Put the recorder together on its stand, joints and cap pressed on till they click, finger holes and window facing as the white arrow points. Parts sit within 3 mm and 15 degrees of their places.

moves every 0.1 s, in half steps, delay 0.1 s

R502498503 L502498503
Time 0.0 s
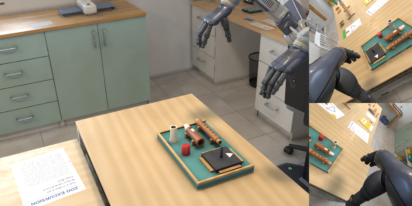C528 R552614586500600500407500464096t515488623i521606624m504606625r487607622l472604602e633612586 L591631513500600500593500536096t515512623i521394624m504394625r487393622l472396602e673627498

B501497500
B503488500
B505477500
B508465500
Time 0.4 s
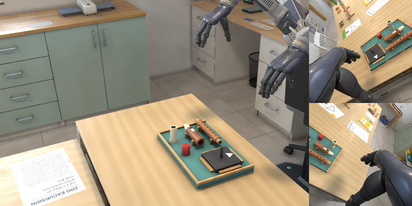C528 R550614589500600501407500464096t515488623i521606624m504606625r487607622l472604602e630612590 L589631516500600501593500536096t515512623i521394624m504394625r487393622l472396602e670627502

B510455500
B512448500
R500500504 B514442500
B515439500
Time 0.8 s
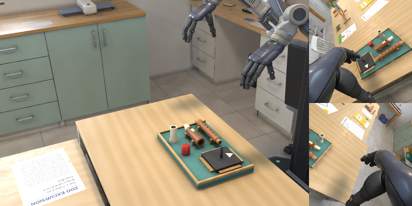C528 R537614609500600500407500464096t515488623i521606624m504606625r487607622l472604602e617612609 L576631537500600500593500536096t515512623i521394624m504394625r487393622l472396602e657627520

L502500499 B514438500
B514439500
B514441500
B512446500
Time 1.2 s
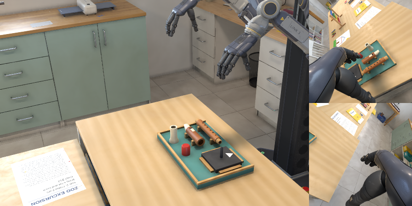C528 R521614632500600500407500464096t515488623i521606624m504606625r487607622l472604602e602612632 L560631559500600500593500536096t515512623i521394624m504394625r487393622l472396602e642627543

B510454500
B508464500
B506475500
B504486500
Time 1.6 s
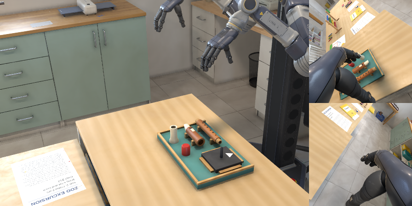C528 R511615647500600500407500464096t515488623i521606624m504606625r487607622l472604602e592612646 L550631574501600500593500536096t515512623i521394624m504394625r487393622l472396602e633627557

hold
hold
hold
hold
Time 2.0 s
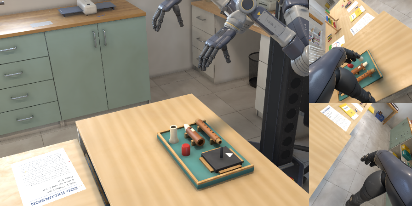C528 R511614646500600500407500464096t515488623i521606624m504606625r487607622l472604602e592612647 L550631573500600500593500536096t515512623i521394624m504394625r487393622l472396602e632627558

hold
hold
hold
hold
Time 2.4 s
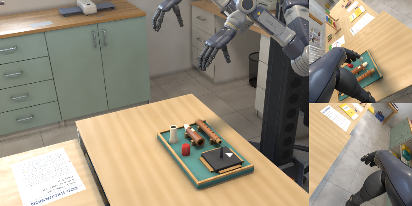C528 R511614647500600500407500464096t515488623i521606624m504606625r487607622l472604602e591612647 L550631574500600500593500536096t515512623i521394624m504394625r487393622l472396602e631627558

hold
hold
R500502504 L500502504
R500512504e498512501 L500512504e500512500
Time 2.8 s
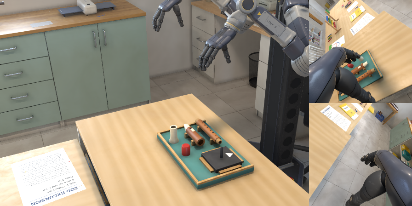C528 R511615646500600500407500464096t515488623i521606624m504606625r487607622l472604602e591612647 L550631574500600500593500536096t515512623i521394624m504394625r487393622l472396602e632627558

R500526504e497528499 L501526502e499528498
R501540502e500540500 L503538501e500540500
R501550502e502548503 L501548502e503548505
R504550503e502548503 L502548503e503548505
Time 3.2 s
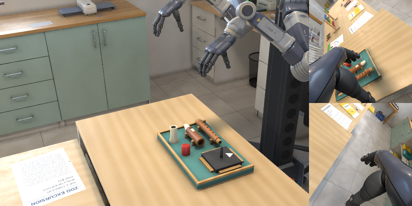C528 R511623646500600500407500464096t515488623i521606624m504606625r487607622l472604602e592620647 L550640574500600500593500536096t515512623i521394624m504394625r487393622l472396602e632635559

R502544503e501546502 L502546503e501544502
R502540503e497540499 L502540503e499540498
R500540504e497540499 L501538502e497542499
R501540502e497540499 L501538502e497542499
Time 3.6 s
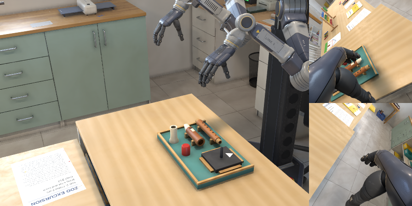C528 R511633646500600500407500464096t515488623i521606624m504606625r487607622l472604602e592630647 L550650574500600500593500536096t515512623i521394624m504394625r487393622l472396602e632645559

R501542502e498542501 L502542503e500542500
R502540503e500542500 L502542503e500540500
R502532503e496536497 L501532502e495536496
R502518503e494524494 L499518503e491524491
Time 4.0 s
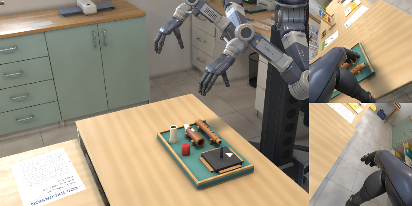C528 R511642646500600500407500464096t515488623i521606624m504606625r487607622l472604602e592639647 L550658574500600500593500536096t515512623i521394624m504394625r487393622l472396602e632654559

hold
R501500502
L502498503
hold
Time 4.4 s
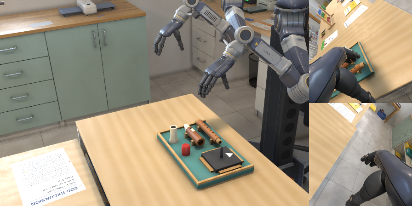C528 R511642646500600500407500464096t515488623i521606624m504606625r487607622l472604602e591640647 L550659574500600500593500536096t515512623i521394624m504394625r487393622l472396602e631655558

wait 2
Li501500500r500507501l500501500
Li502500500m501500500r500533498l502518507
Lm502500500r502561474l505549500
Li502500500r502554453l507562474
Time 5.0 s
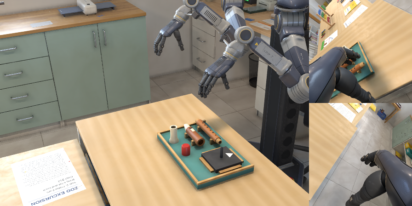C528 R511642646500600500407500464096t515488623i521606624m504606625r487607622l472604602e591640647 L550659574500600500593500536096t515512623i523395624m505394625r487417622l473408607e631655558

Lr504529453l505542454
hold
Ll501500481
Lr500500495l501499493
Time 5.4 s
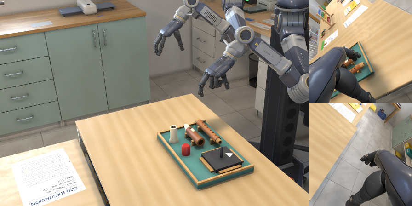C528 R511642646500600500407500464096t515488623i521606624m504606625r487607622l472604602e591640647 L550659574500600500593500536096t515512623i524395624m506394625r490461571l478461564e631655558

L492500493500498500500t500493501i500510501m500508500r500499496
L471504473498492501500t500488501i500515501m500512500
L452508456498488501500t500488501i500513500m500512500
L439510445498484501500t500488500i500511500m500512500
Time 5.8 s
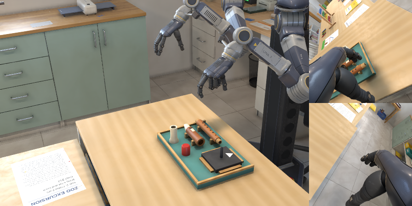C528 R511642646500600500407500464096t515488623i521606624m504606625r487607622l472604602e591640647 L546660570500600500592500540083t515503624i524407626m506403625r490460567l479461560e628654557

L432508440498482501500t500487500i500512500m500512500e460476486
L428506437498482501500t500487500i500512500m500512500
L430506436497482502500t500488500i500505500m500512500
L430506436498482501500t500496500i500505500m500505500
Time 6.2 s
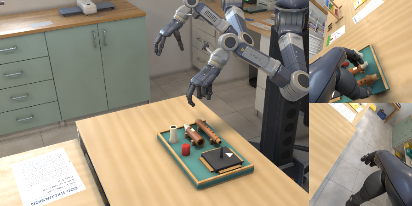C528 R511642646500600500407500464096t515488623i521606624m504606625r487607622l472604602e591640647 L530662556501600499586500551053t515488624i524421625m506418625r490460566l479461560e619648555

L430508436499482503500t500497500i500503500m500504500
L428510437499484503500t500501500i500501500m500501500e448468497
L433512441499486503500t500492499i499503499m500505499r500500499l500500499e449466499
L441510448499488503500t500498500i500501500m500501500l500501500
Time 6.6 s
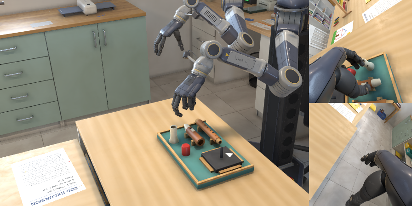C528 R511642646500600500407500464096t515488623i521606624m504606625r487607622l472604602e591640647 L515665542501600500579500561045t515484624i524424625m506424625r490460566l479461559e607642554

L459508463499490503500t500493499i500504499m500503499
L481502483t500502500i500499500m501499500l500500501
L496498497498498501500
R502498503 Li500498501
